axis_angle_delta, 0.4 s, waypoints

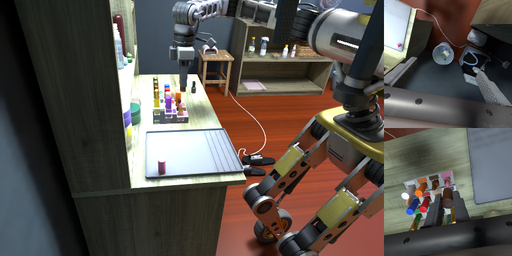R 435 -297 152, 0 1 -100, 18 98 1, 19. L 460 241 407, 0 0 -100, 0 100 0, 110. Base. Camera 680 458 469, -30 -79 -53, -94 33 5

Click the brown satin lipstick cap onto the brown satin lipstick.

right position: -0.2 -4.0 -2.0; rotation: -0.94 0.35 -0.04 0.3; gripper: 0.9
left position: 0.0 0.0 0.0
base: 0.0 0.0 0.0
